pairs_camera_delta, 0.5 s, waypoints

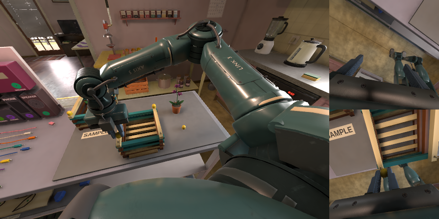R -172 90 404, 1 73 68, 97 -16 17, 19. L -445 264 191, 0 74 68, 86 -35 38, 110. Base. Head -31 43. Camera 513, 0 -73 -68

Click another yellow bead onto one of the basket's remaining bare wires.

R: position x=-10 y=+7 z=+0 rotation rx=-0.1 ry=-0.2 rz=+0.2 grip=-18 | L: position x=+1 y=+0 z=+0 rotation rx=+0.5 ry=-0.4 rz=-0.1 | base forward=+0 left=+0 turn_left=+0.0 | head pan=-0.1 tilt=+0.0
